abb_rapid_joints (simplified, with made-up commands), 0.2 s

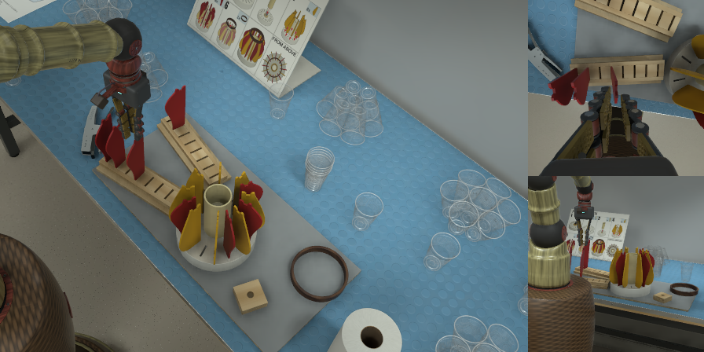R joints -30 -22 77 64 0 62 -1, 467 256 1073, -1 -1 -100, 51 -86 0, 14. Torso joints 280. Base. Camera 293 -598 2096, 32 49 -81, 90 -44 9
MoveAbsJ [-30.3,-22.1,76.9,63.7,0.0,61.9,-0.7], v10, fine, tool0;
g_MoveTo 14.0;
Set_torso [280.1];
Set_base [0.0,0.0,0.0];

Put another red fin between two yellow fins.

MoveAbsJ [-30.3,-21.6,77.7,64.1,0.1,60.2,-0.6], v80, fine, tool0;
